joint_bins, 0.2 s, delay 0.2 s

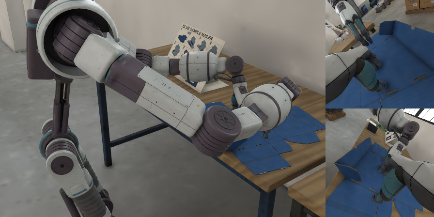R joints 62 36 -61 78 94 -68 -63, 708 -130 889, 1 2 -100, 1 100 2, 84, tips 22 6 154, 30 110 155, 6 110 155. L joints 51 20 -40 68 72 -76 -65, 726 58 823, 0 0 -100, -2 100 0, 60, tips 21 -18 154, 30 -98 155, 6 -98 154. Torso joints 556. Base. Camera -107 -1374 1741, 27 84 -47, 95 -31 -2

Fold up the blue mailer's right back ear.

128 128 129 127 129 127 126 180 128 128 128 128 128 128 128 128 128 128 128 128 128 128 128 128 133 128 128 128 128 128 128 128 128 128 128 128 128 128
